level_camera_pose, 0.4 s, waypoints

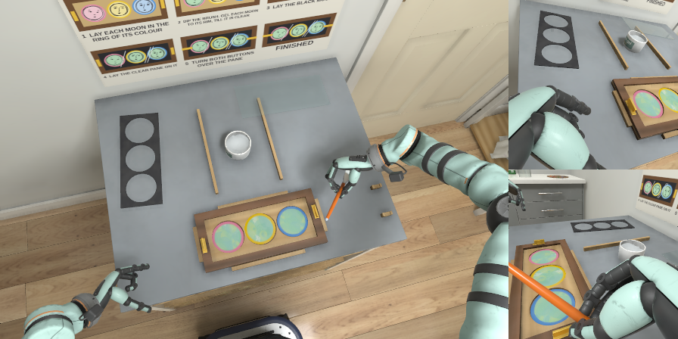R 249 871 287, -29 75 -59, -88 3 47, 1, tips 11 19 106, 17 33 95, 5 33 92. L -180 869 58, 84 54 -4, 20 -39 -90, 61, tips 13 11 103, 13 -89 104, 5 -37 63. Base. Camera 980, 6 93 36, 100 -6 0
R562718322471575441412503547001t500500500i500500500m500500500 L455717264584554496520461410061t500500500i500500500m500500500 B500500500

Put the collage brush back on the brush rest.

R574721323503587452401509508000t501514497i499495497m501496497 Li500499500
